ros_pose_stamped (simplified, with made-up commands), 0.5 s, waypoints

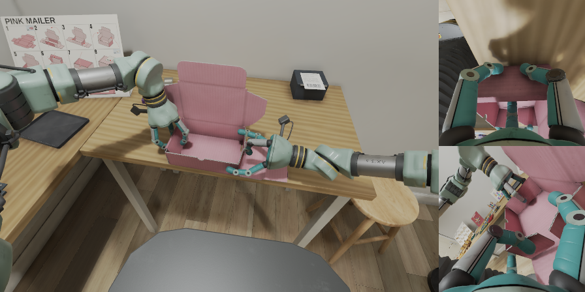R 508 22 892, 16 99 -3, 17 -6 -98, 100, tips 0 28 100, 67 32 145, -62 35 146. L 550 221 834, -2 -17 -99, 93 36 -8, 35, tips 0 25 146, 22 -13 146, -24 -13 147. Base. Head 8 48. Camera 102 11 1338, 66 9 -75, 14 -99 0
right_pose: {position: {x: 0.5076, y: 0.0224, z: 0.8922}, orientation: {x: -0.719, y: -0.009, z: -0.117, w: 0.685}}
right_gripper: {position: 0.0997}
right_thumb: {thumb_x: 0.0000, thumb_y: 0.0282, thumb_z: 0.1001}
right_index: {index_x: 0.0671, index_y: 0.0318, index_z: 0.1453}
right_middle: {middle_x: -0.0619, middle_y: 0.0350, middle_z: 0.1457}
left_pose: {position: {x: 0.5496, y: 0.2207, z: 0.8338}, orientation: {x: 0.559, y: 0.825, z: -0.076, w: 0.038}}
left_gripper: {position: 0.0352}
left_thumb: {thumb_x: 0.0000, thumb_y: 0.0248, thumb_z: 0.1464}
left_index: {index_x: 0.0217, index_y: -0.0128, index_z: 0.1462}
left_middle: {middle_x: -0.0236, middle_y: -0.0127, middle_z: 0.1472}
base: {forward: 0.0000, left: 0.0000, turn_left: 0.000}
head: {pan: 0.140, tilt: 0.839}

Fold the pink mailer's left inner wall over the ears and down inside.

right_pose: {position: {x: 0.5094, y: 0.0207, z: 0.8860}, orientation: {x: -0.719, y: 0.008, z: -0.106, w: 0.686}}
right_gripper: {position: 0.0998}
right_thumb: {thumb_x: 0.0000, thumb_y: 0.0279, thumb_z: 0.0994}
right_index: {index_x: 0.0675, index_y: 0.0466, index_z: 0.1422}
right_middle: {middle_x: -0.0545, middle_y: 0.0322, middle_z: 0.1473}
left_pose: {position: {x: 0.5537, y: 0.2181, z: 0.8387}, orientation: {x: 0.544, y: 0.835, z: -0.076, w: 0.039}}
left_gripper: {position: 0.0335}
left_thumb: {thumb_x: 0.0000, thumb_y: 0.0244, thumb_z: 0.1463}
left_index: {index_x: 0.0221, index_y: -0.0131, index_z: 0.1465}
left_middle: {middle_x: -0.0196, middle_y: -0.0129, middle_z: 0.1462}
